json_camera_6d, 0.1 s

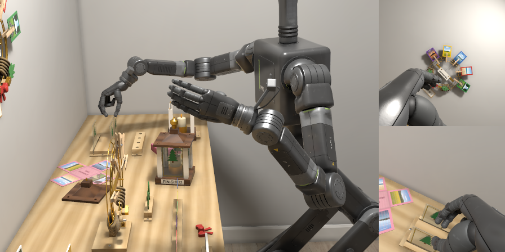R -318 -50 2041, -1 100 3, -100 -1 -1, 22, tips 15 28 125, 24 65 126, 6 65 125, -10 40 66, -21 39 59. L 3 -98 1298, -67 -38 64, 65 11 75, 96, tips 15 12 123, 21 -106 124, 4 -106 125, -13 -107 122, -28 -104 102. Base. Camera 752, -2 -95 -32
{"right": {"position": [-0.318, -0.050, 2.041], "rotation": [0.014, 0.027, -1.000, -1.000, -0.013, -0.014], "gripper": 0.022, "thumb": [0.015, 0.028, 0.125], "index": [0.024, 0.065, 0.126], "middle": [0.006, 0.065, 0.125], "ring": [-0.010, 0.040, 0.066], "little": [-0.021, 0.039, 0.059]}, "left": {"position": [0.003, -0.098, 1.298], "rotation": [0.360, -0.916, -0.175, 0.650, 0.112, 0.752], "gripper": 0.096, "thumb": [0.015, 0.012, 0.123], "index": [0.021, -0.106, 0.124], "middle": [0.004, -0.106, 0.125], "ring": [-0.013, -0.107, 0.122], "little": [-0.028, -0.104, 0.102]}, "base": [0.000, 0.000, 0.000]}

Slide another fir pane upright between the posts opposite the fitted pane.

{"right": {"position": [-0.318, -0.048, 2.042], "rotation": [0.012, 0.028, -1.000, -1.000, -0.018, -0.013], "gripper": 0.021, "thumb": [0.015, 0.028, 0.125], "index": [0.024, 0.065, 0.126], "middle": [0.006, 0.065, 0.125], "ring": [-0.010, 0.041, 0.066], "little": [-0.021, 0.039, 0.059]}, "left": {"position": [0.003, -0.098, 1.298], "rotation": [0.361, -0.916, -0.176, 0.649, 0.112, 0.752], "gripper": 0.096, "thumb": [0.015, 0.012, 0.123], "index": [0.021, -0.106, 0.124], "middle": [0.004, -0.106, 0.125], "ring": [-0.013, -0.107, 0.122], "little": [-0.028, -0.104, 0.102]}, "base": [0.000, 0.000, 0.000]}
